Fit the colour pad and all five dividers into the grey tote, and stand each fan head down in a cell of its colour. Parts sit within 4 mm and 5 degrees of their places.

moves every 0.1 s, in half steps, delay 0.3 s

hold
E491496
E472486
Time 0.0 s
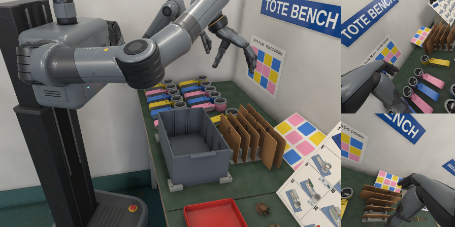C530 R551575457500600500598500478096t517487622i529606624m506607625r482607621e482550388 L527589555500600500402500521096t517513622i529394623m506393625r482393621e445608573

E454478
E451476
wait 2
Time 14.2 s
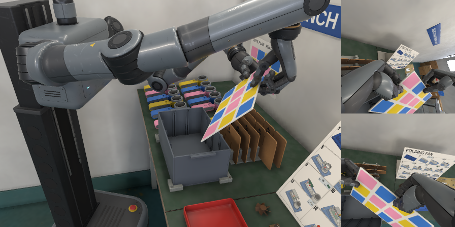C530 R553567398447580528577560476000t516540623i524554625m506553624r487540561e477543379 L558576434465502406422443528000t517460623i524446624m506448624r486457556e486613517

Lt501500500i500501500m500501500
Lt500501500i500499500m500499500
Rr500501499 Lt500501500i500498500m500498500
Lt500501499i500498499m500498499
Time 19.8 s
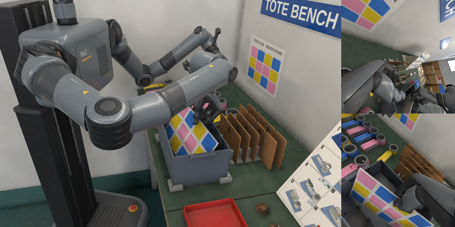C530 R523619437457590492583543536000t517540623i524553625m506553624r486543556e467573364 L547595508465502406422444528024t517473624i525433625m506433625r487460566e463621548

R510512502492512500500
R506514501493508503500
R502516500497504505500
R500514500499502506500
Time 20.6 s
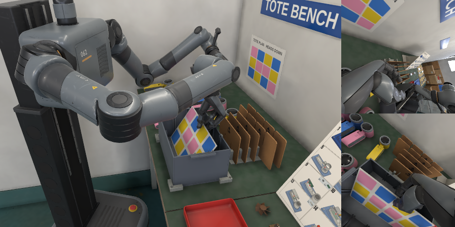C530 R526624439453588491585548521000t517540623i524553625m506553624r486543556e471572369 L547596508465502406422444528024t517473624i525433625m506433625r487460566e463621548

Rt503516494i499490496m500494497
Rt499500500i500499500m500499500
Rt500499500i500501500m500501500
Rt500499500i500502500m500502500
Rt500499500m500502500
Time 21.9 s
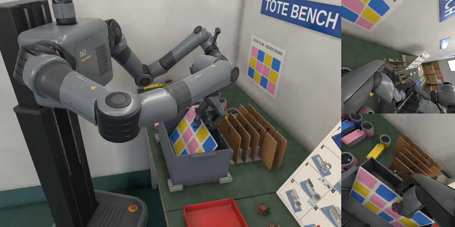C530 R525624438454588491586547521016t516530623i525563624m506562623r487540563e471572368 L547595508465502406422444528024t517473624i525433625m506433625r487460566e463621548

R525466507
R536456511500500498500
R553454519502500490500m500503501
R573464531504498478500m500494500
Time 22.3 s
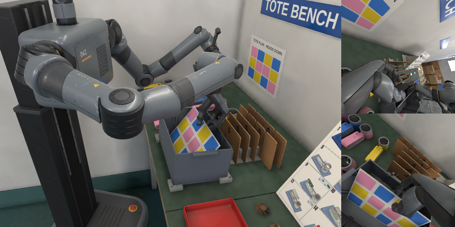C530 R529620439453588490585548521019t516530624i525564624m506568625r487540566e473570371 L547595508465502406422444528024t517473624i525433625m506433625r487460566e463621548

R598488540507498467500m500492499
R613504547510500461500m500493499e522506551
R618510551510500459500e521510557
R616510550508500459500e518510561
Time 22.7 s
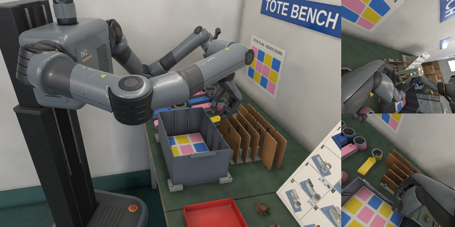C530 R546613446467594493591534523018t516530624i525564624m506567625r487540566e478566379 L547595508465502406422444528024t517473624i525433625m506433625r487460566e463621548

R609510547508500459500
R592508541509500465500
R567506530508500473500
R542504517504500482500
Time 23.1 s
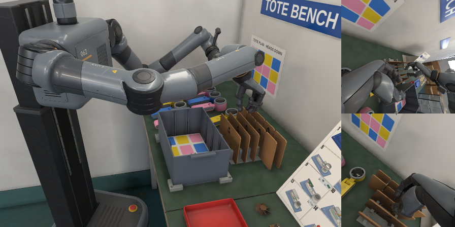C530 R574616457498600499597502524017t516530624i525564624m506563624r487540566e483568393 L547596508465502406422444528024t517473624i525433625m506433625r487460566e463621548

R517502506
R504500501501500496500
hold
hold
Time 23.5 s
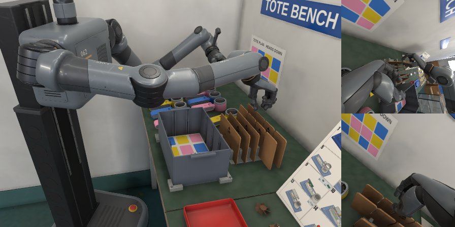C530 R582616460507600501597492524017t516530624i525564624m506563624r487540566e484569400 L547596508465502406422444528024t517473624i525433625m506433625r487460566e463621548

R505516497
R509532496
R507538495
R505534497
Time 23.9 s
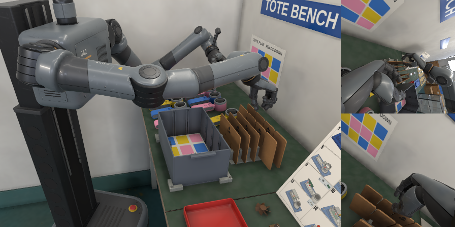C530 R583619460508600502597491524017t516530624i525564624m506563624r487540566e484569400 L547595508465502406422444528024t517473624i525433625m506433625r487460566e463621548

R502530498498500498500
R502524500
R500514500
hold
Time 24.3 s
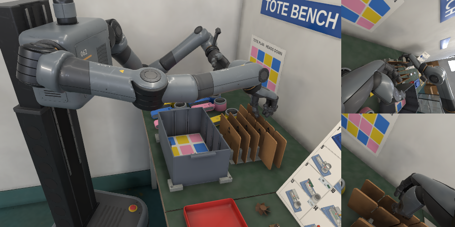C530 R584626459509600501597491524017t516530624i525564624m506563624r487540566e484572402 L547596508465502406422444528024t517473624i525433625m506433625r487460566e463621548

R500500500
hold
Rt500503500i500499500m500497500
Rt500505500i500497500m500495500
Rm500495500
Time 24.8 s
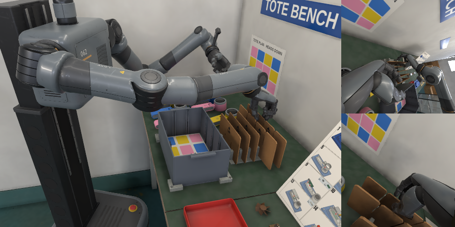C530 R584627459509600501597491524017t516530624i525564624m506563624r487540566e484573403 L547596508465502406422444528024t517473624i525433625m506433625r487460566e463621548

Rt500505500i500497500m500495500
Rt500505500i500497500m500495500
Rt500505500i500497500m500495500
Rt501500500i500496501m500495500
R500500500
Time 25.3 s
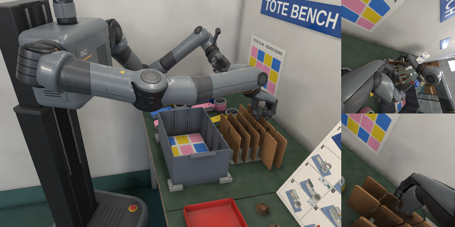C530 R584627459509600501597491524007t516536624i525560624m506557625r487540566e484573403 L547596508465502406422444528024t517473624i525433625m506433625r487460566e463621548

Ri500495500m500500499
Rt500503499i500498499m500499499
Rt501516495i500494497m500494497r500500499
Rt503526489i499489495m500488494r500500497
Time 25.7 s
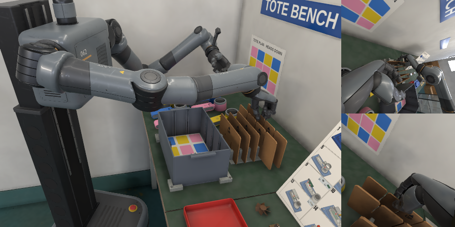C530 R584627459509600501597491524002t517535624i524556625m506553625r487540566e484573403 L547596508465502406422444528024t517473624i525433625m506433625r487460566e463621548

R500496500t504532484i499485493m500484491
R500478500t505531485r500500497
R500456500t505530486r500500497
R500432502
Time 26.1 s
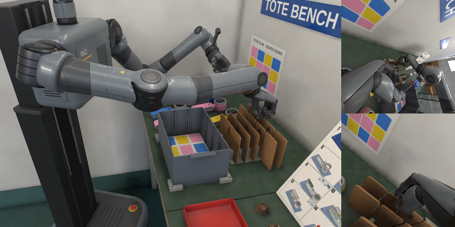C530 R584627459509600501597491524000t516539623i524553624m506553624r487540564e484573403 L547596508465502406422444528024t517473624i525433625m506433625r487460566e463621548

R498416502501500496500r500500497
R487402502502502490500
R473396501502502488500r500500497e494466450
R447404491502502488500e487472432
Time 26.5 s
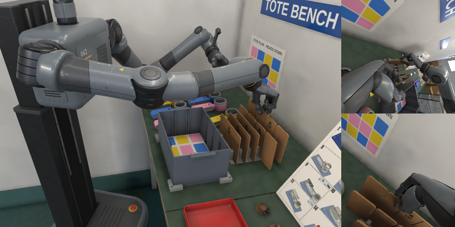C530 R584613460511599502596489524000t516540623i524553624m506552624r487540561e484567400 L547596508465502406422444528024t517473624i525433625m506433625r487460566e463621548

R422420482502502490500e478478418
R403442476499500494500r500501499 Le504500493
R393462474
R389476473498500502500
